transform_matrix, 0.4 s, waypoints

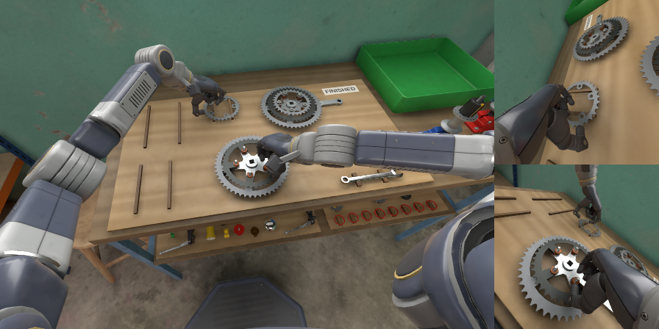R 428 -111 32, -1 18 -98, 94 33 6, 13, tips 18 27 107, 17 67 108, 6 43 73, -10 40 64, -22 39 59. L 671 23 31, 0 0 -100, -57 82 0, 29, tips 16 -16 107, 16 -77 107, 6 -44 74, -9 -40 66, -21 -39 59. Base. Camera 104 -12 541, 55 -8 -83, -15 -99 0
right matrix: -0.339 0.941 -0.007 0.428 0.924 0.334 0.184 -0.111 0.176 0.056 -0.983 0.032; gripper: 0.013; thumb: 0.018 0.027 0.107; index: 0.017 0.067 0.108; middle: 0.006 0.043 0.073; ring: -0.010 0.040 0.064; little: -0.022 0.039 0.059
left matrix: -0.820 -0.572 -0.004 0.671 -0.572 0.820 0.001 0.023 0.003 0.003 -1.000 0.031; gripper: 0.029; thumb: 0.016 -0.016 0.107; index: 0.016 -0.077 0.107; middle: 0.006 -0.044 0.074; ring: -0.009 -0.040 0.066; little: -0.021 -0.039 0.059
base: 0.000 0.000 0.000

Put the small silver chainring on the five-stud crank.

right matrix: -0.339 0.941 -0.007 0.427 0.924 0.334 0.184 -0.116 0.176 0.056 -0.983 0.054; thumb: 0.018 0.028 0.106; index: 0.018 0.067 0.108; middle: 0.006 0.043 0.074; ring: -0.010 0.040 0.066; little: -0.022 0.039 0.060
left thumb: 0.015 -0.017 0.107; index: 0.016 -0.077 0.108; middle: 0.006 -0.044 0.073; ring: -0.010 -0.040 0.065; little: -0.022 -0.040 0.059
